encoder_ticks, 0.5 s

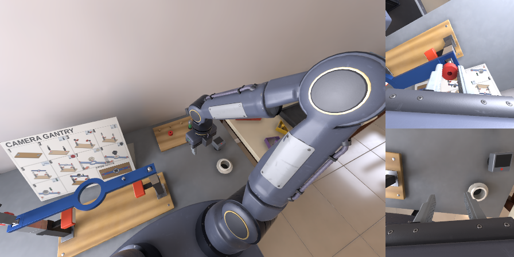R joints -12 10 -3 124 -25 52 13, 343 -199 202, 0 0 -100, 22 -98 0, 52. L joints 2 -7 -19 109 -22 72 135, 306 392 295, -1 0 -100, 50 87 -1, 27. Torso joints 501. Base. Camera 41 -30 759, 57 -25 -78, -41 -91 0
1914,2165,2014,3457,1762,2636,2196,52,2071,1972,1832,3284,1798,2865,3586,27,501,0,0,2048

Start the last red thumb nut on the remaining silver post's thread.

1914,2165,2014,3457,1762,2635,2196,52,2076,1969,1828,3298,1795,2848,3582,0,501,0,0,2048
